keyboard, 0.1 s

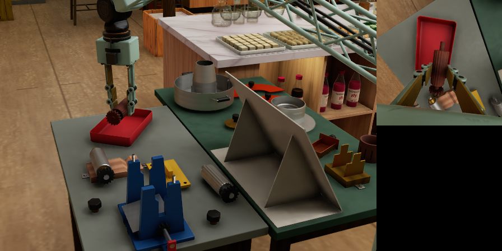R -220 638 1479, 2 100 -3, 96 -3 -28, 46. Base. Camera 756, 0 43 90, 100 -1 0

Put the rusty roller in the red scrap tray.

> a3 f7 w11 x13
